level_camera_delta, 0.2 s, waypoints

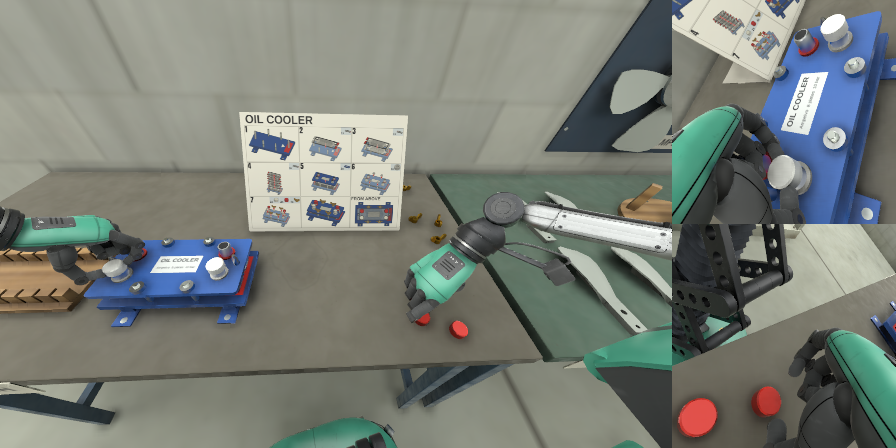R 189 412 203, 0 100 0, -85 0 -53, 28, tips 16 17 107, 16 76 107, 7 44 74, -10 40 66, -21 39 59. L -388 357 245, 1 100 0, -68 1 -73, 15, tips 16 -25 108, 18 -64 109, 7 -45 63, -10 -43 56, -22 -41 51. Base. Head -15 36. Camera 1298, 2 68 73, 100 -3 0

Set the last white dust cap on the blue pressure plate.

R500500500500500500499t500500500i500500500m500500500r500500500l499500500 L499501500500500500502t500502500i500499500m500500500r500500500l500500500 B500500500
